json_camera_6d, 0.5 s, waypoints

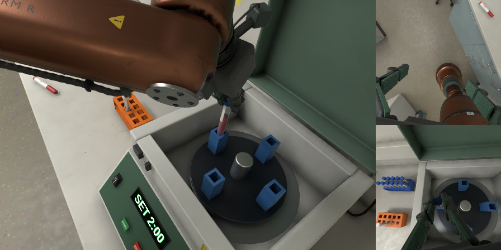R 82 -50 465, 28 27 92, 77 51 -39, 19. L -829 -197 337, -6 66 75, 98 17 -7, 138. Camera 608, 6 -66 -75
{"right": {"position": [0.082, -0.050, 0.465], "rotation": [0.571, -0.818, 0.067, 0.770, 0.506, -0.388], "gripper": 0.019}, "left": {"position": [-0.829, -0.197, 0.337], "rotation": [0.176, -0.728, 0.663, 0.982, 0.174, -0.071], "gripper": 0.138}}

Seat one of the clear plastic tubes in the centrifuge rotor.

{"right": {"position": [0.079, -0.023, 0.495], "rotation": [0.569, -0.820, 0.068, 0.775, 0.506, -0.379], "gripper": 0.012}, "left": {"position": [-0.829, -0.197, 0.337], "rotation": [0.176, -0.728, 0.663, 0.982, 0.174, -0.070], "gripper": 0.138}}
